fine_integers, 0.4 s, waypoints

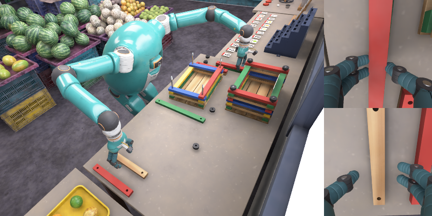R 315 -629 850, -1 -1 -100, -14 -99 1, 61, tips 0 -40 145, 12 39 146, -12 39 147. L 623 231 834, 0 1 -100, -15 -99 -1, 22, tips 0 19 144, 12 -20 146, -12 -20 146. Base. Camera 745 -940 1585, -39 61 -69, 89 45 -10
31465,-62930,84982,31266,-2266,-134,6146,0,-3962,14531,1152,3911,14649,-1151,3877,14679,62292,23129,83364,-31247,2323,60,2187,0,1912,14442,1152,-1994,14594,-1151,-1976,14604,0,0,0

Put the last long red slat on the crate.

31466,-62947,84981,31266,-2266,-133,6128,0,-3928,14547,1151,3920,14642,-1152,3823,14687,62292,23129,90364,-31227,2487,45,722,0,-175,13548,1152,-186,13993,-1152,-166,14005,-2,10,0
